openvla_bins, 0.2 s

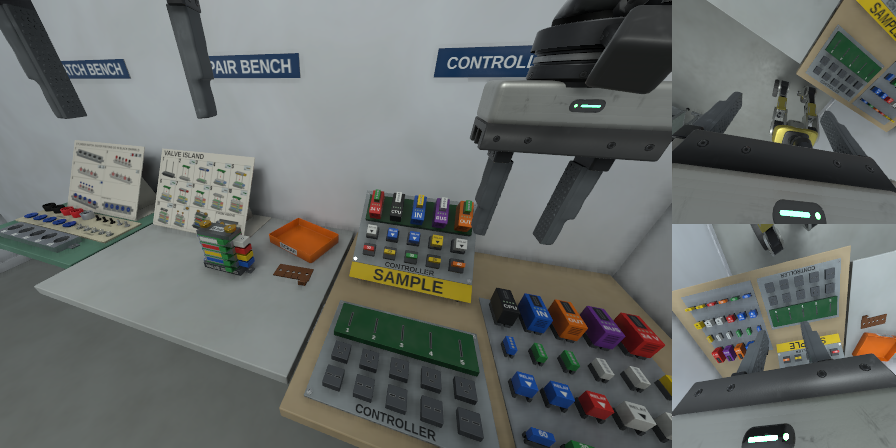R 174 1 234, 0 86 52, -96 -15 24, 46. L -176 -106 208, 0 86 51, 100 0 1, 110. Base. Head 0 31. Camera 488, 0 -86 -51

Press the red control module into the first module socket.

163 139 140 128 153 144 106 128 128 128 128 128 128 255 128 128 128 128 128
